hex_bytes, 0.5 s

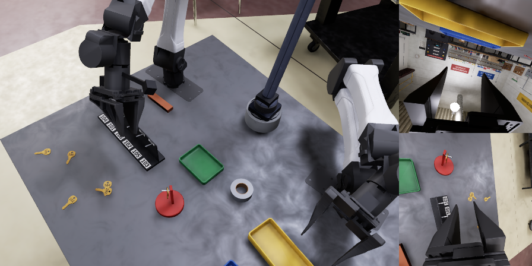R -155 640 498, -7 81 -59, -65 -48 -59, 34. L 244 681 245, -76 25 -60, 63 7 -77, 75. Camera 789, 1 79 61, 100 -1 0

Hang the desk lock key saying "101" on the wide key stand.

A3E7B59189D16103DC8BD800800800800800800000
